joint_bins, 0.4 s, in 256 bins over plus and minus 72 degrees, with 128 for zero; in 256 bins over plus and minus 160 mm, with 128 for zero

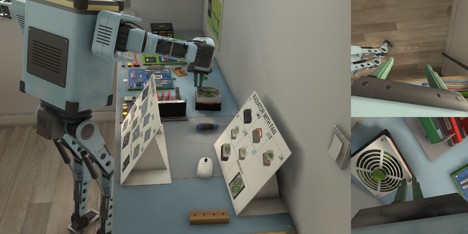R joints 84 51 -88 88 -103 75 21, 496 -333 77, 0 0 -100, -29 96 0, 14. L joints 117 103 -96 142 -88 97 -28, 241 419 263, 0 1 -100, 91 41 1, 82. Torso joints 488. Base. Camera -1086 -1296 1021, 70 49 -53, 58 -81 2

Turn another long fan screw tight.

131 128 123 127 130 126 43 32 128 128 128 128 128 128 128 191 128 128 128 128
